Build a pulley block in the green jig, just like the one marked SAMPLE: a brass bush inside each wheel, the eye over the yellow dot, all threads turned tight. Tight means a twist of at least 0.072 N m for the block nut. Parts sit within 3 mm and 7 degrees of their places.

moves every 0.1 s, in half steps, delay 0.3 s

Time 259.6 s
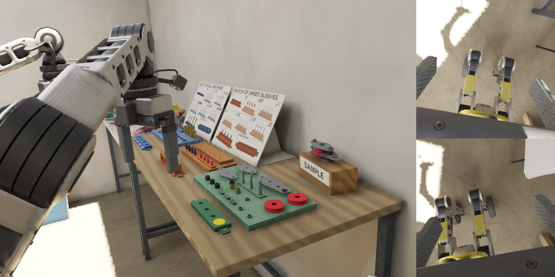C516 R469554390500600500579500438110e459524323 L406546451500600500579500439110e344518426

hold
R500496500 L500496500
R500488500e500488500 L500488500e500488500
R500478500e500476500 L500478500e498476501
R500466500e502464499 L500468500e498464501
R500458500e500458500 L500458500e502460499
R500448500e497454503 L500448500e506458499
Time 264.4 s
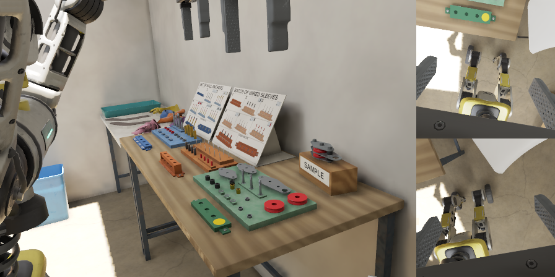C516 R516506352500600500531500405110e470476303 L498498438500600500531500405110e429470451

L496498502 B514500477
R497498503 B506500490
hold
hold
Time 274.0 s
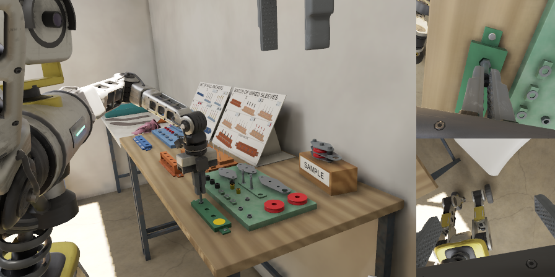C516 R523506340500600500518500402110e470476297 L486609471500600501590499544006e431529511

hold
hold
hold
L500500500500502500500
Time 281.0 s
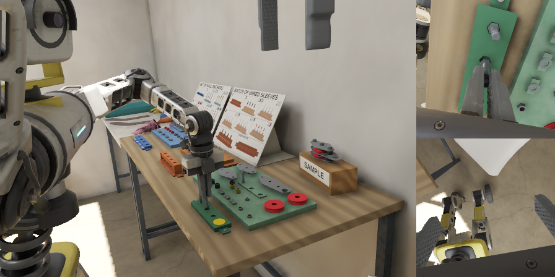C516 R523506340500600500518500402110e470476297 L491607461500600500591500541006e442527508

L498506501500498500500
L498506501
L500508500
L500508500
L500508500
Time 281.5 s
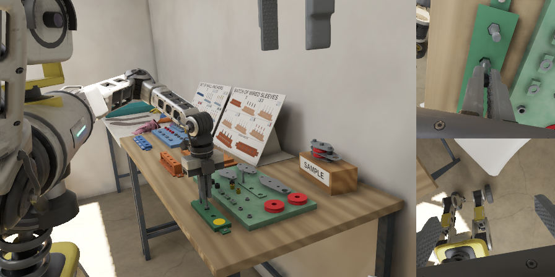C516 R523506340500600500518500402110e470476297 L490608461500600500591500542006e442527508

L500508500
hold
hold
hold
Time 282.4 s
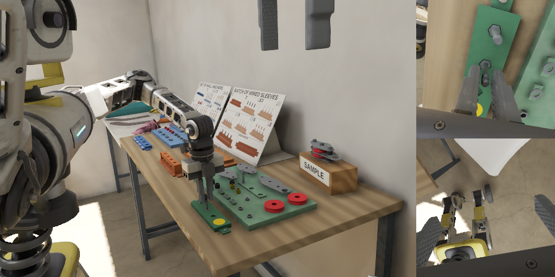C516 R523506340500600500518500402110e470476297 L491610461500600500591500542024e443528508

hold
L500484500
L500468500
L504458505
L510458513
L529464535
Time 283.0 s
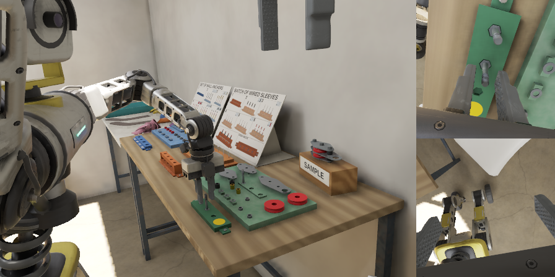C516 R523506340500600500518500402110e470476297 L490609461500600500591500542024e442528508

L546474558
L558482573
L562488577500502500500e515490493
L562492577
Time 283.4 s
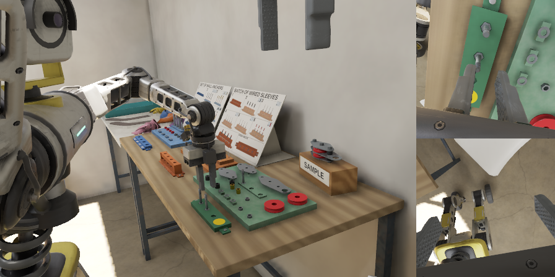C516 R523506340500600500518500402110e470476297 L493600464500600500591500542024e440525508

L565492578
L562498577
L558502574
L546506556
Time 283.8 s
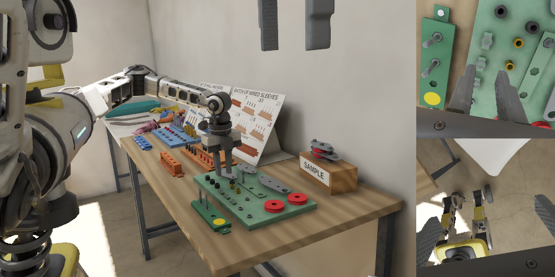C516 R523506340500600500518500402110e470476297 L507597480500600500591500542024e442524507

L529510535502502499500
L514512516
L504512505
L500508500
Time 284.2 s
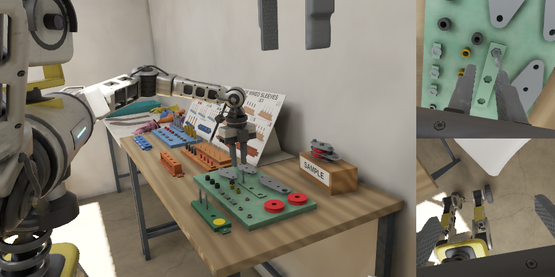C516 R523506340500600500518500402110e470476297 L518597494500600500591500542024e450525504

hold
hold
L502514499
L502528499
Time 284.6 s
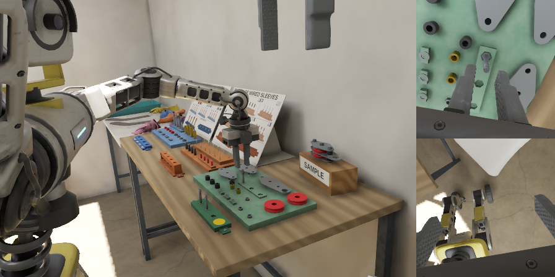C516 R523506340500600500518500402110e470476297 L521599497500600500591500541024e452527503

L500534500
L501532502
L501522502
L500512500
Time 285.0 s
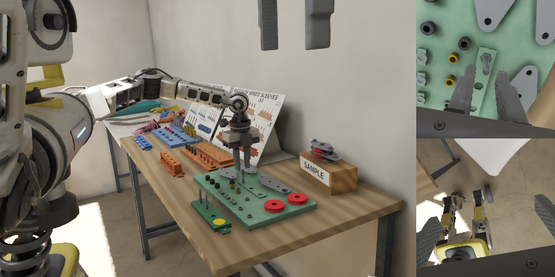C516 R523506340500600500518500402110e470476297 L521601496500600500591500541024e452528503

hold
hold
L500500500500500500476
hold
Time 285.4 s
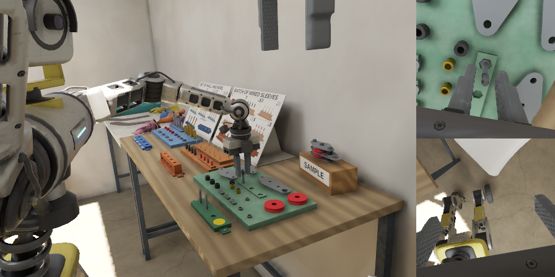C516 R523506340500600500518500402110e470476297 L521607497500600500591500541024e453530503

hold
hold
hold
hold
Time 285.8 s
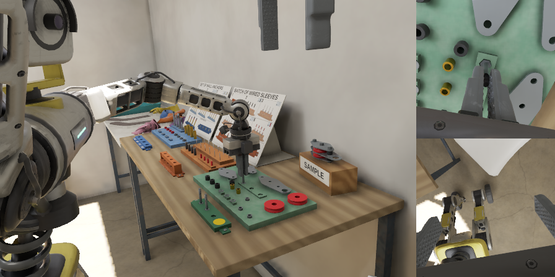C516 R523506340500600500518500402110e470476297 L521607497500600500591500541007e453530503

L499486498
L497474493
L486468474
L473472451
L463480429e476478509
L457490416
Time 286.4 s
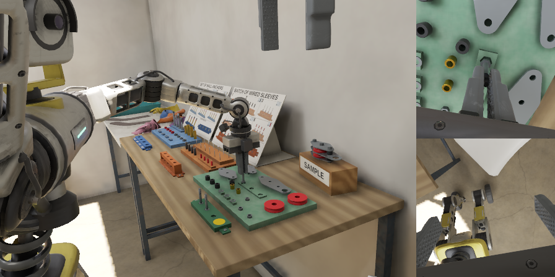C516 R523506340500600500518500402110e470476297 L521605496500600500591500541006e452529503

L455498411
L453504412
L453506412
L455510413
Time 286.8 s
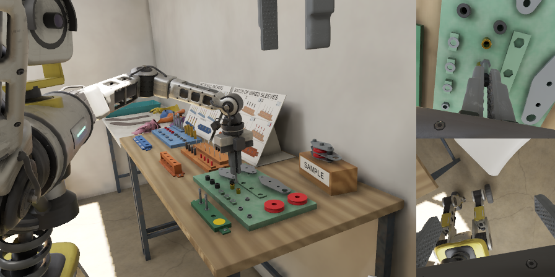C516 R523506340500600500518500402110e471476297 L513600482501600501591499541006e448525505

L456514414
L459516420e524496489
L468516440e525494486
L480516461e516500492
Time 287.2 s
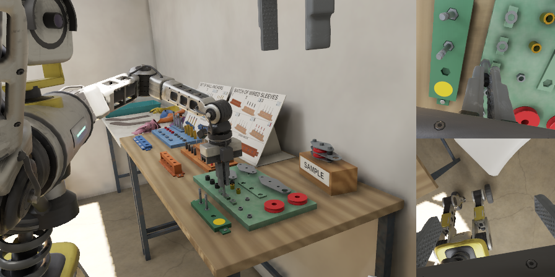C516 R523506340500600500518500402110e471476297 L504601466500600500591500541006e448525505

L490516483
L497514495
hold
hold
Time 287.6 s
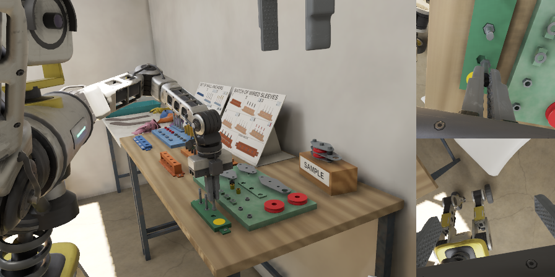C516 R523506340500600500518500402110e470476297 L496604451500600500591500541006e453524503

hold
L500494500504500500500
L502490499508500503500
L502492495516500506500
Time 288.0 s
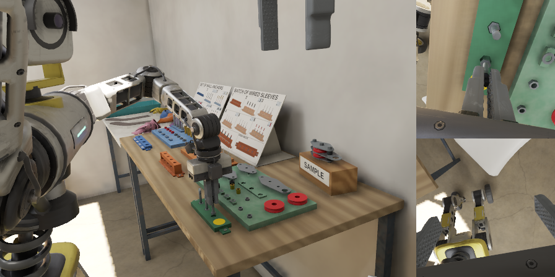C516 R523506340500600500518500402110e470476297 L495607450500600500591500541006e453525502

L502496495522500510500
L502502495520500510500
L501506497512498508500
L500508500
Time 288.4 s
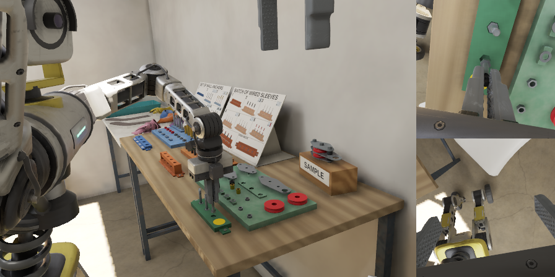C516 R523506340500600500518500402110e470476297 L495605449497600509591499541006e457524500

L500508500
hold
hold
hold
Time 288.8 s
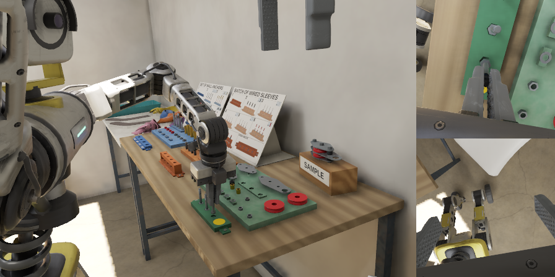C516 R523506340500600500518500402110e470476297 L495607449493598516591500542006e463523495

L500492500497500499500
L499488503494500496500
L499490503485500491500
L498496505480500490500
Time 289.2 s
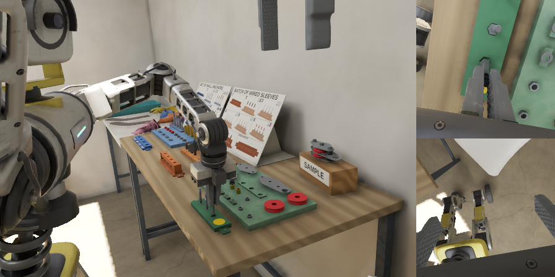C516 R523506340500600500518500402110e470476297 L495607449493598516591500541006e463523495

L498502505481500491500
L499506503486500493500
L500508500
L500508500
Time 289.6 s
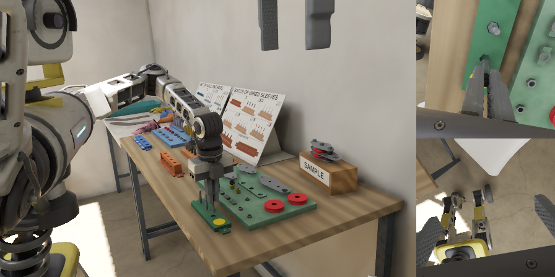C516 R523506340500600500518500402110e470476297 L495605450498600505591499542006e457524500

hold
hold
hold
L500502500500498500500
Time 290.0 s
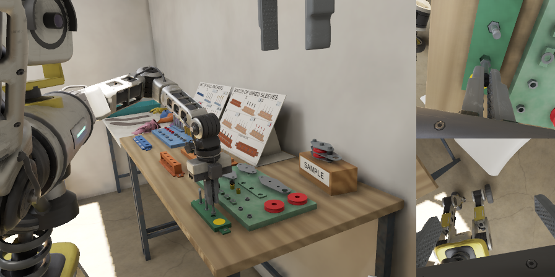C516 R523506340500600500518500402110e470476297 L495607450500600500591499542006e453526502

L502504499500496500500
L502506499
L500508500
L498508501
L500508500
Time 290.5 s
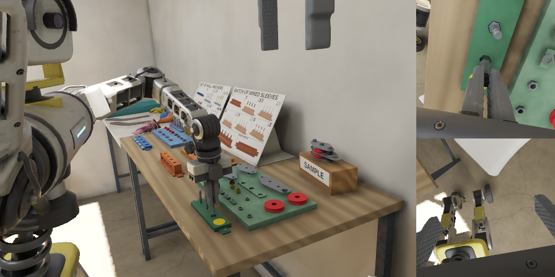C516 R523506340500600500518500402110e470476297 L495607450500600500590499543006e453526502

hold
hold
hold
L500504500500500500518
hold
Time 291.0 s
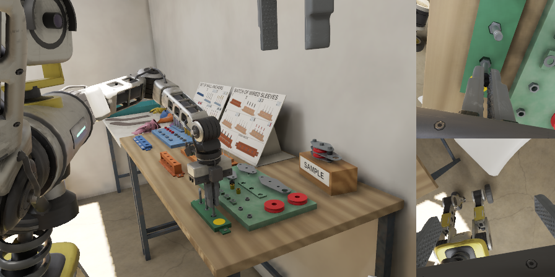C516 R523506340500600500518500402110e470476297 L495609450500600500590500543006e454526502

hold
hold
hold
hold
hold
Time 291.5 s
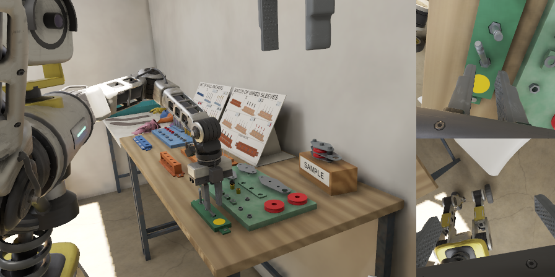C516 R523506340500600500518500402110e470476297 L495609450500600501590500543024e454527502

L500482500
L500466504e490478502
L505462520e478482510
L508472541e469492514
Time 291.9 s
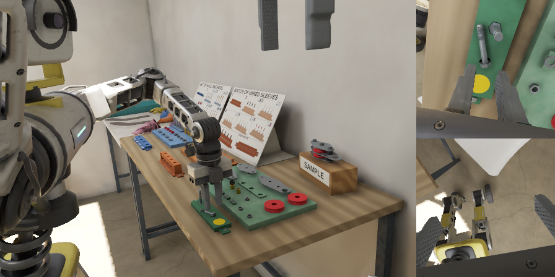C516 R523506340500600500518500402110e470476297 L495609450500600500590500543024e454527502

L512484574498500501500e453502522
L517492598498500501540e448504522
L518498611500500500540
L518502611502502499528
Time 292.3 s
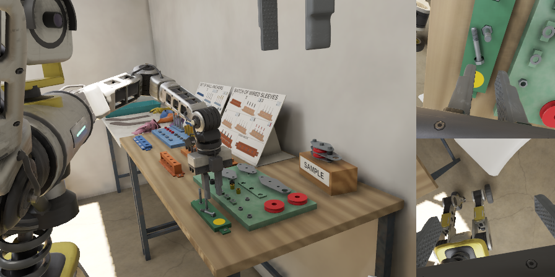C516 R523506340500600500518500402110e470476297 L496603453501600500590499543024e450524504

L518504611
L520506610
L520508610
L517512609501500502500
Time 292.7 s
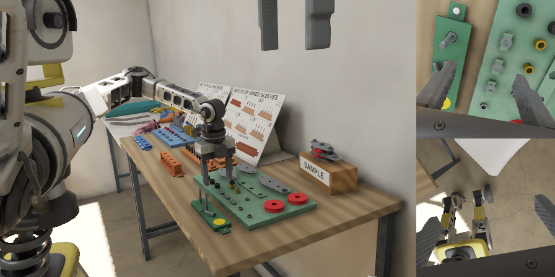C516 R523506340500600500518500402110e470476297 L500601473501600500590500543067e439526509

L519514608
L518516602500502500500e522504494
L514518579
L510516550
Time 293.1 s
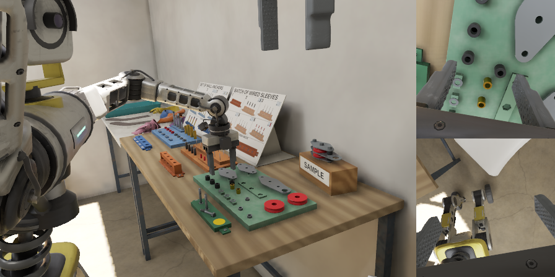C516 R523506340500600500518500402110e470476297 L505603500500600500590500543067e437528510

L505516524
L502512508
L500508500
hold
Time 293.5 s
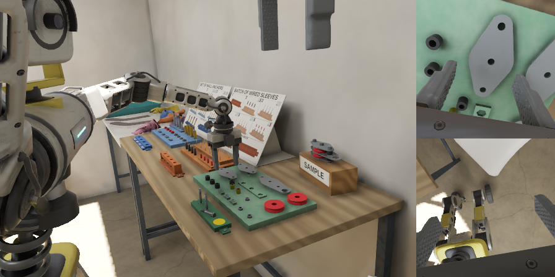C516 R523506340500600500518500402110e470476297 L509607517500600499591500542067e441530508

hold
hold
L503508501500502500500
L503518501500504500500
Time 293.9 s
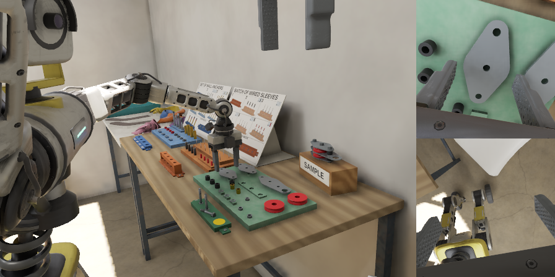C516 R523506340500600500518500402110e470476297 L509609518500600500591500542067e442530508

L501524502
L501522502
L500516500
L500510500
L500504500
